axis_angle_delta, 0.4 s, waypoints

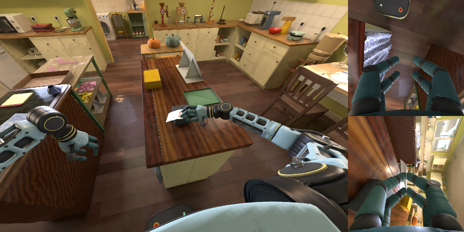R 530 -218 1068, 49 80 -34, 18 29 94, 0, tips 19 -4 130, 19 6 130, -19 6 130, -19 -4 130. L 456 255 1066, 0 0 -100, -18 98 0, 26, tips 18 21 131, 19 -21 131, -19 -21 131, -19 21 131. Base. Head -19 48. Camera 127 -24 1549, 63 -22 -74, -32 -95 0

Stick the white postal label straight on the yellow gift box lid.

right position: 0.0 0.0 0.0; rotation: 0.93 0.30 0.21 0.1; thumb: 0.0 2.1 -1.3; index: 0.0 -3.3 -2.5; middle: 0.0 -3.3 -2.5; ring: 0.0 3.2 -2.5
left position: 0.0 0.0 0.0; gripper: 2.6; index: 0.0 0.0 0.0; middle: 0.0 0.0 0.0; ring: 0.0 0.0 0.0
base: 1.0 8.5 -5.6
